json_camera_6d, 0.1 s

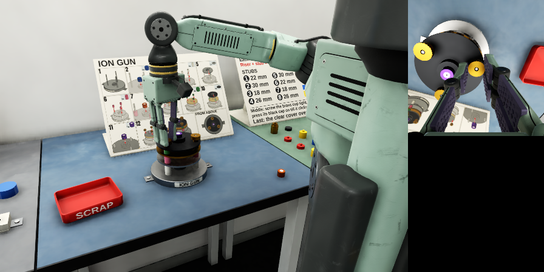R -91 -2 725, 0 92 40, -71 28 -64, 22. Base. Camera 418, 1 -92 -40
{"arm": {"position": [-0.091, -0.002, 0.725], "rotation": [0.701, 0.287, -0.653, -0.713, 0.277, -0.644], "gripper": 0.022}, "base": [0.000, 0.000, 0.000]}

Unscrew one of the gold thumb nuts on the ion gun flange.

{"arm": {"position": [-0.092, -0.003, 0.726], "rotation": [0.948, 0.129, -0.289, -0.317, 0.379, -0.869], "gripper": 0.018}, "base": [0.000, 0.000, 0.000]}
